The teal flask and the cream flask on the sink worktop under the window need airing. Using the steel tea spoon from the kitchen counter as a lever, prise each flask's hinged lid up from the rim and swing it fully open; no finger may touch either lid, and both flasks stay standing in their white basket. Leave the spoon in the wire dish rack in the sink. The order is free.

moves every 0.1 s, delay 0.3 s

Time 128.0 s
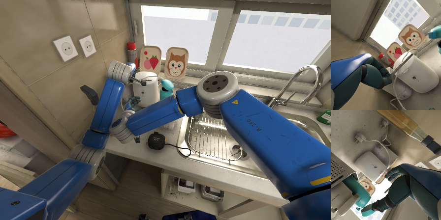C545 R475607371563516576422515561081t515498624i521595625m504595625e540554318 L457593401486591540499540408000t515460623i519447625m504449625e440606296 E500545

R524504522 L506509499499502493500
R523504521 L507510499498502493500
R520505519e497501499 L507510499498503492500
R518505517 L506510498498503492500
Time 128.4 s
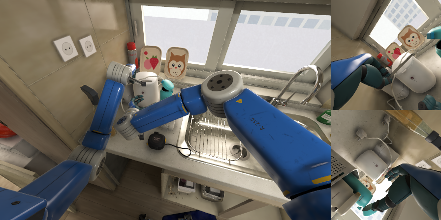C545 R480608375563515576422515561081t515498624i521595625m504595625e544553319 L458595401491592539499539408000t515460623i519447625m504449625e441607295 E500545

R517504517 L505510498499503492500
R517506517 L505509498499502493500e490504496
R518506518 L505508499499502494500e487502497
R518505518 L504507499499502496500e488501498
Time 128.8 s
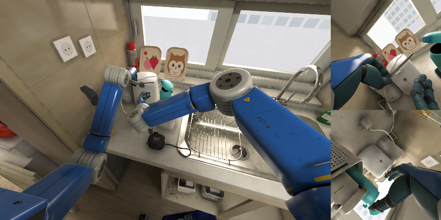C545 R487610384563515576422515561081t515498624i521595625m504595625e549553320 L460600400503593537500537407000t515460623i519447625m504449625e441609293 E500545

R518505518 L503504499499501498500t501477490i500517492m500509495
R516505515
R514504513 L502500498
R510503508 Li494511495
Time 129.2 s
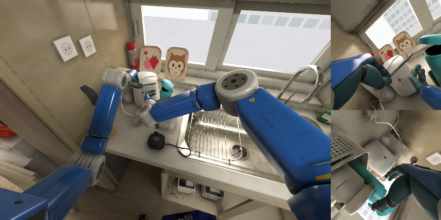C545 R494612393563515576422515561081t515498624i521595625m504595625e554554320 L462603400512593535501535407000t515460623i519447625m504449625e440610292 E500545

R507502504 Lt502475489i494508496
R504501501 Lt503475489i495510495
R503500500 Li498514493
hold
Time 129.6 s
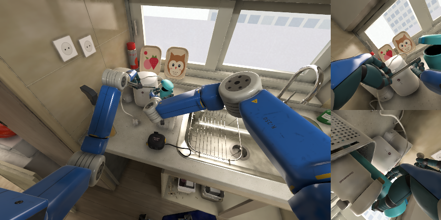C545 R499613399563516576422515561081t515498624i521595625m504595625e556555320 L462603400513593535501535406000t514462624i525451624m502448626e440610292 E500545

hold
Rt500505500i500495500m500495500 Li494511495m503511494
hold
Rt500505500i500495500m500495500
